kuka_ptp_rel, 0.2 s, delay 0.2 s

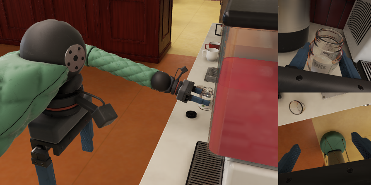R joints 103 24 -72 94 -75 112 -105, 726 10 388, 0 0 -100, 0 -100 0, 110. L joints 99 82 -109 87 35 -5 -122, 890 770 139, 97 -1 -23, -1 -100 0, 58. Torso joints 627. Camera 961 -311 738, -29 83 -48, 95 32 0

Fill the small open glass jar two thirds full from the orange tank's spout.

L: PTP_REL {A1 5.16, A2 -0.92, A3 -4.22, A4 3.05, A5 2.25, A6 -1.00, A7 -1.50}
L: GRIP(47.7)
